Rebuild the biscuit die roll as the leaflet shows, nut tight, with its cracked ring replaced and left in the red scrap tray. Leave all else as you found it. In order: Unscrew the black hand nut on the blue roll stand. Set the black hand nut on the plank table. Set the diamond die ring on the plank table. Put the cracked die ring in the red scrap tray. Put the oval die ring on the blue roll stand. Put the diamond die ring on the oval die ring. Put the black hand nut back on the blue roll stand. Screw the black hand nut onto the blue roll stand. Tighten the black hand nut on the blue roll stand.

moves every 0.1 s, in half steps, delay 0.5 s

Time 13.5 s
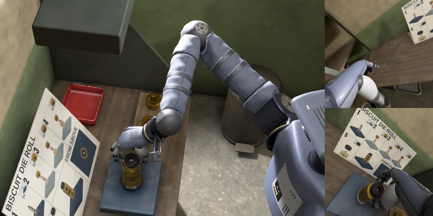C552 R488839462500600499404500529053t515513624i524581626m506581626r490540566l479539559e533782533 L519813343500600500597500523096t515512623i521394624m504394625r487393622l472396602e593800296

R501498498501534498500
R499500502501510498500
Re502494496
hold
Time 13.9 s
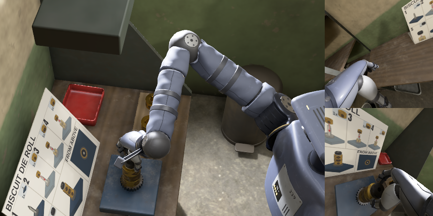C552 R488839462499600499452500588053t515513624i524581626m506581626r490540566l479539559e525774514 L519813343500600500597500523096t515512623i521394624m504394625r487393622l472396602e593800296

hold
hold
R502500501500498500500t500508500i500492500m501491500
R502500501500494500500t500512500i500488500m501487500
